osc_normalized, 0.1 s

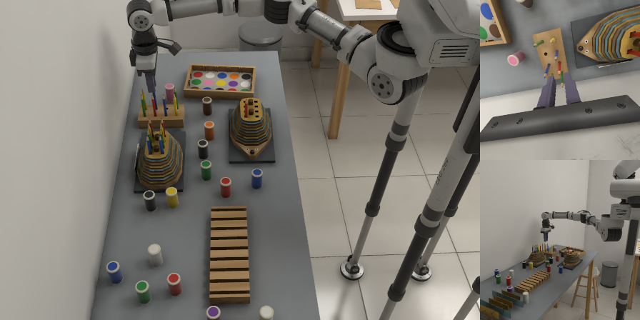R 845 -233 152, 0 0 -100, -1 100 0, 17. Base. Camera 642 919 1032, -3 -69 -72, -100 4 0

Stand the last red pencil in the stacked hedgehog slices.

[0.006, -0.001, -0.005, 0.000, 0.000, 0.000, 0.69, 0.000, 0.000, 0.000]
